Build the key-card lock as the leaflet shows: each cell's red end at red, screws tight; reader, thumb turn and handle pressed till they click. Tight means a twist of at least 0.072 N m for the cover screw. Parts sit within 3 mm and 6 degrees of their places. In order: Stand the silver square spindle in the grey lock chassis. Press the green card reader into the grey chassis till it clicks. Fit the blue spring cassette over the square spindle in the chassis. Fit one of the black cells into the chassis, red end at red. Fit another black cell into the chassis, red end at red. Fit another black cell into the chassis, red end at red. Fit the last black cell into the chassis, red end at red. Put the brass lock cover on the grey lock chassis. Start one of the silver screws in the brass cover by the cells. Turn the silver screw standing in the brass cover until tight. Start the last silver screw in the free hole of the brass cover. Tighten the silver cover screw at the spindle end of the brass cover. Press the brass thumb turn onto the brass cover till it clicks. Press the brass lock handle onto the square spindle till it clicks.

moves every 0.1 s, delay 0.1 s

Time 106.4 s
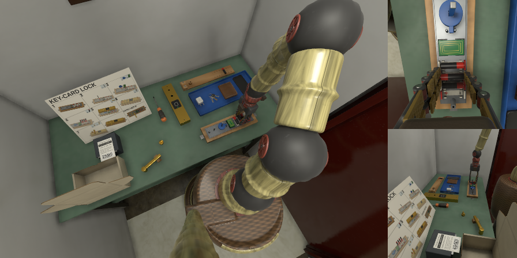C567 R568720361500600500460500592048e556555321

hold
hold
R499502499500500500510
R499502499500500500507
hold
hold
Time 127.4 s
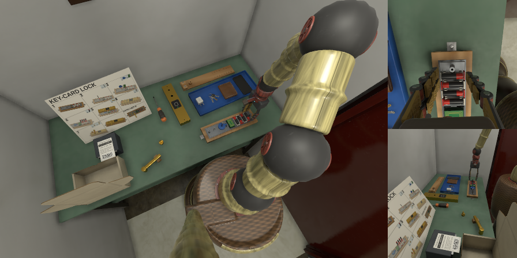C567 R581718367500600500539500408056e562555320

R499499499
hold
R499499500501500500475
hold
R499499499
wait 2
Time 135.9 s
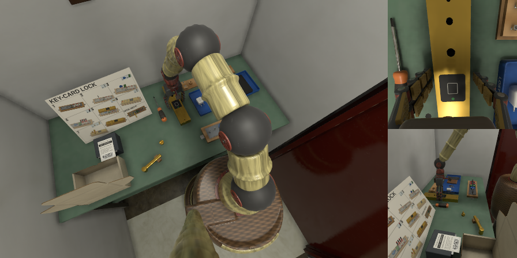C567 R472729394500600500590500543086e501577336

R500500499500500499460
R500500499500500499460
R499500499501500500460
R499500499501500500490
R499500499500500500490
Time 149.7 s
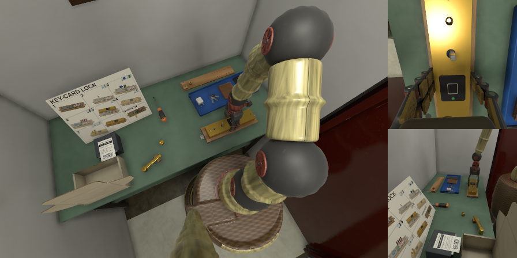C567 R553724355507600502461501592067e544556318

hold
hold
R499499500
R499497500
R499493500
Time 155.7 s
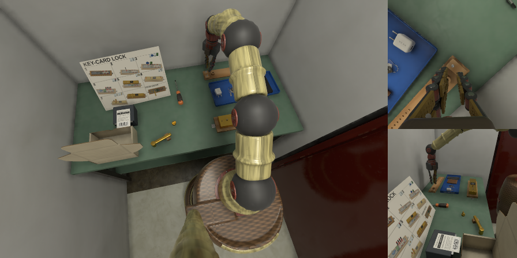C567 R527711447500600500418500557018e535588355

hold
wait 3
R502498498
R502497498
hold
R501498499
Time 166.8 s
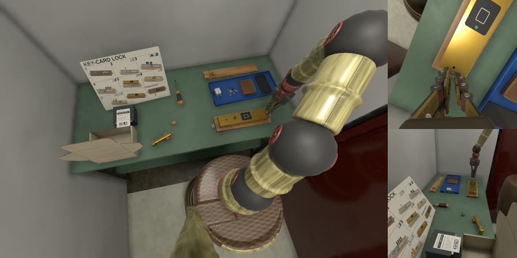C567 R611714371500600500435500576007e580559318

R498484498
R498488498
R499493499
hold
hold
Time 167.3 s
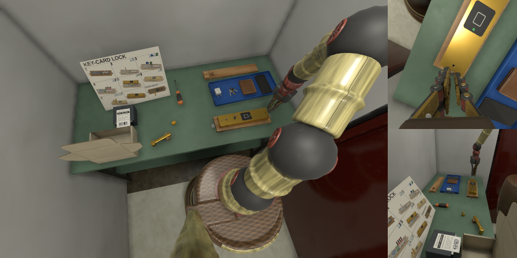C567 R611709371500600500435500576007e578555316

hold
R496494498
R493493498
R494498498
R497506498
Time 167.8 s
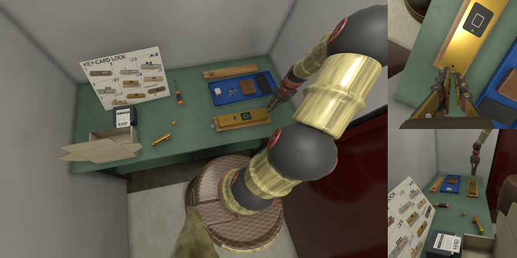C567 R610708370500600500435500576007e577554315

R499506499
hold
hold
hold
hold
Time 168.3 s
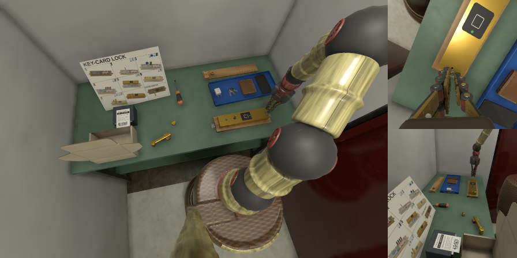C567 R609710370500600500435500576007e577556316

hold
R500500499
R500502499
R500504499
R499505499
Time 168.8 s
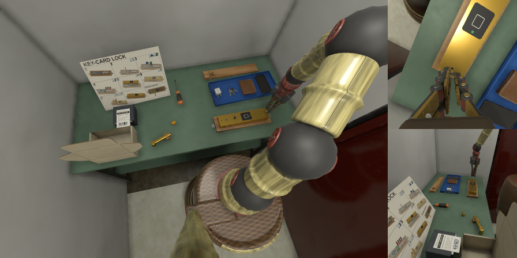C567 R609710370500600500435500576007e577556316

R499506498
R499507498
R499507499
R499505499
R499503499
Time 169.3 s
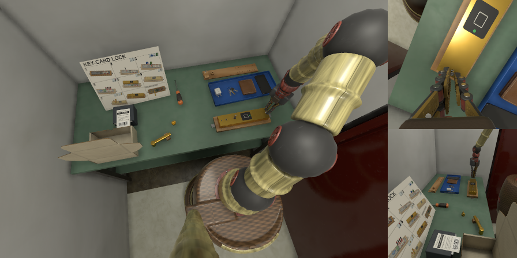C567 R609714370500600500435500576007e579558318

R499501498
R499500499
hold
hold
hold
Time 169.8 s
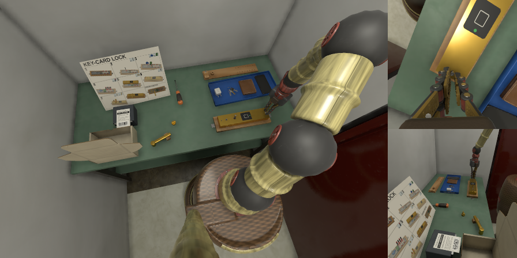C567 R609716370500600500435500576007e579559319

R499500498
R499501498
R499502498
R500502499
hold
hold
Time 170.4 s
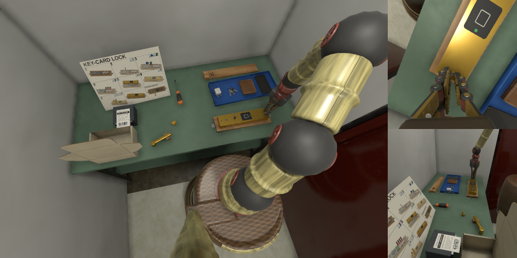C567 R609717370500600500435500576007e579560319

R500500498500515500500
R500500497500530500500
R500500497500537500500
R500500497500538500500
R500500497500538500500
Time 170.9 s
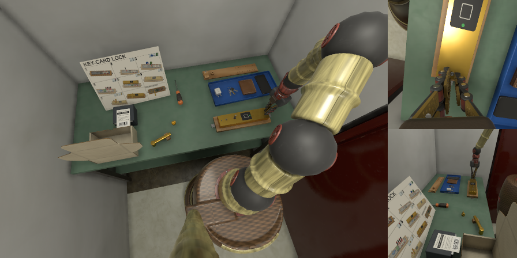C567 R609717370500600500458500591007e580560319

R500500497500537500500
R499500497500537500500
R499500497500537500500
R499500497499537500500
R499500497499537500500
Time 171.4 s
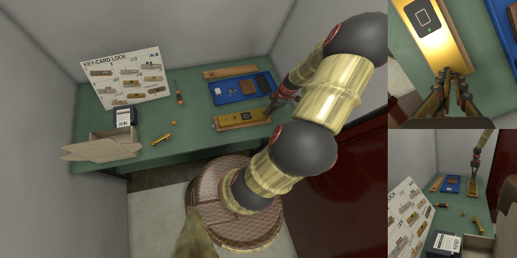C567 R610717369500600500530500595007e580560319

R499500497500538500500
R498500497500538499500
R498500497500538499500
R498500498500538500500
R498500498500538500500
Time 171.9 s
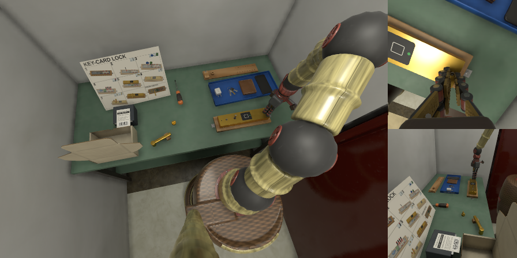C567 R609717368500600500579500562007e580559318

R498500498500538500500
R498500498500538500500
R498500498500538500500
R498500499500538500500
R498500499500538500500
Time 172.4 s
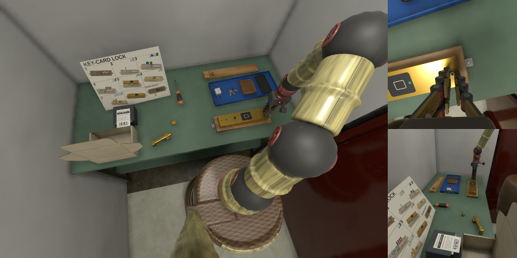C567 R608717367500600500600500492007e579559318

R498500499500538500500
R499500499500538500500
R499500499500538500500
R499500499500538500500
R499500500500538500500
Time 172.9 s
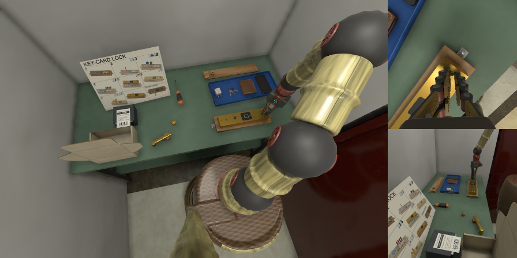C567 R607717368500600500572500431007e579559318

R499500500500538500500
R499499500500538500500
R500499500500538500500
R500499500500538500500
R500499500500538500500
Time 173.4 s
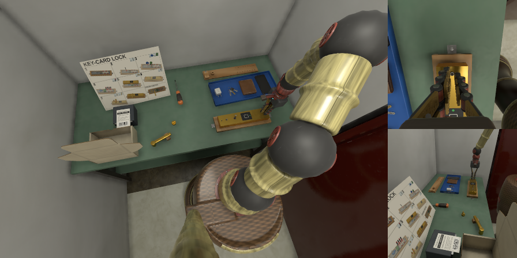C567 R606717369500600500520500402007e578559319

R500499500500538500500
R500499500500538500500
R501499500500538500500
R501499499500538500500
R501499499500538500500
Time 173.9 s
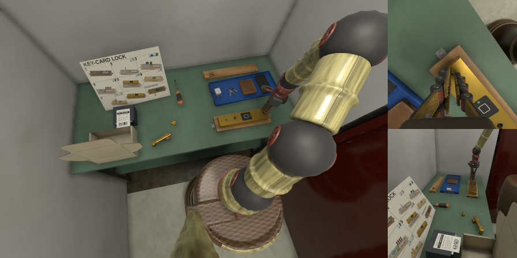C567 R606717370500600500448500415007e578560319

R501499499500538500500
R501499499499537500500
R501499499499537500500
R501499498500538500500
R501499498500538500500
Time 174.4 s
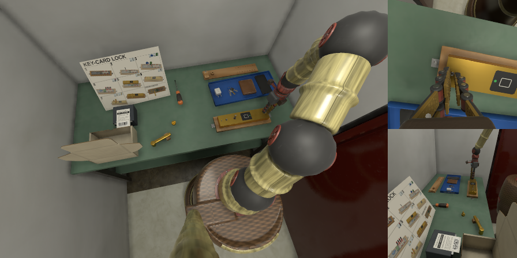C567 R607717371500600500406500466007e578560319

R501499498500538500500
R501499498499535500500
R500499498499523500500
hold
R499499498
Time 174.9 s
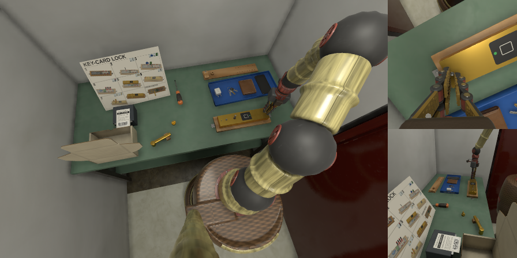C567 R608717371500600500403500525007e579560320

hold
R499499498500500499510
R499499498500500499506
hold
hold
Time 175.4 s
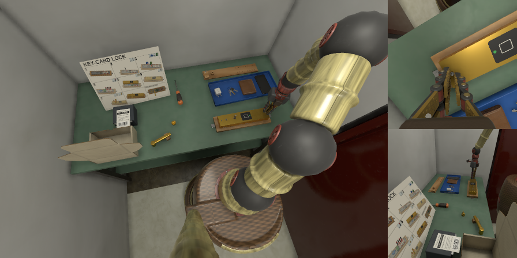C567 R608717371500600500403500526007e579560319

hold
hold
R499498500500498500500
R499498500500487500500
R498498499500475500500
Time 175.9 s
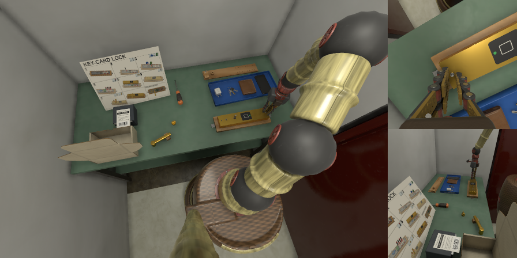C567 R608718371500600499403500523013e579560320

R497498498500469500500
R497498497501468500500
R498497497501467500500
R499497497500464500500
R498498497500458500500
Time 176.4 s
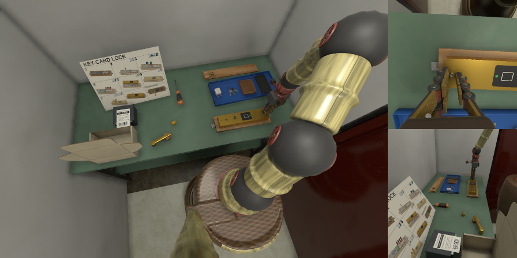C567 R607717370500600500406500467013e578560319

R498499497500452500500
R498498497500449500500
R498498497500448500500
R499498497500448500500
R499499497500447500500
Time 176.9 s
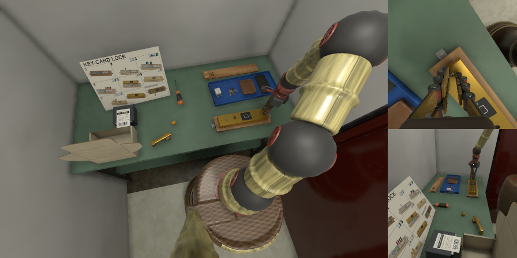C567 R607717369500600500466500406013e578559319

R500498497500447500500
R500498496500447500500
R500498497500448500500
R500499497500448500500
R501499498500448500500
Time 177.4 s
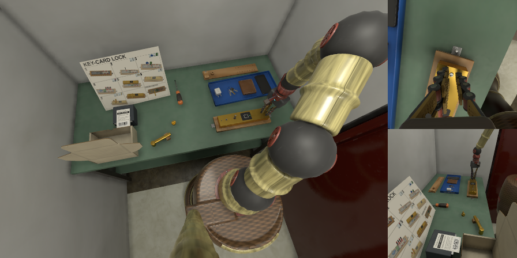C567 R607717368500600500557500418013e578559318

R502498498500447500500
R502498498500447500500
R501498499500447500500
R501498499500448500500
R501498500501448500500
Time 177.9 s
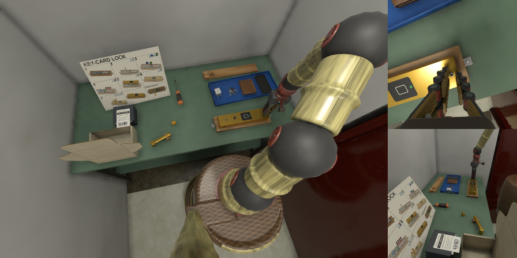C567 R608717368500600499600500499013e579559318

R501499500501448500500
R501499500500447500500
R500498500500447500500
R500498501500447500500
R500498501501448500500
